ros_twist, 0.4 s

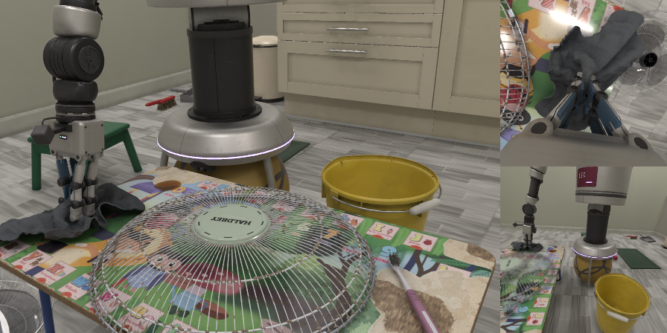R 405 -315 361, 14 -12 -98, -64 -77 0, 6. Camera 1178 -129 727, -91 15 -38, 17 98 -4

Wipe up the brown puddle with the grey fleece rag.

twist: {linear: {x: -0.024, y: 0.034, z: 0.114}, angular: {x: 0.12, y: 0.16, z: 0.02}}
gripper: {position: 0.006}
